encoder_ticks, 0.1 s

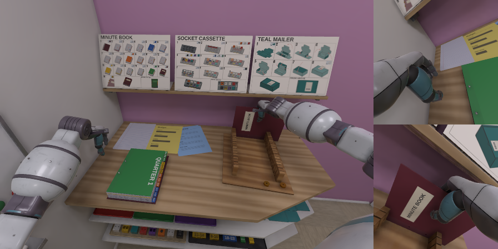R joints 48 70 -41 69 32 -37 54, 740 -842 183, 28 -21 -94, 74 -57 35, 20, tips 21 38 153, 34 78 154, 9 78 154. L joints 60 14 -37 72 25 -69 19, 896 64 157, 6 -2 -100, -98 20 -6, 52, tips 21 -22 153, 30 -94 154, 6 -94 154. Torso joints 555. Base. Head -26 34. Camera 126 -39 734, 75 -36 -56, -44 -90 0
2589,2844,1581,2828,2416,1625,2667,20,21,38,153,34,78,154,9,78,154,2728,2210,1629,2871,2334,1261,2268,52,21,-22,153,30,-94,154,6,-94,154,555,0,0,2048,1753,2434

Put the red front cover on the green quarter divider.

2589,2843,1581,2828,2415,1625,2667,10,21,43,153,34,73,154,9,73,154,2728,2210,1629,2871,2334,1262,2268,52,21,-22,153,30,-94,154,6,-94,154,555,0,0,2048,1754,2435
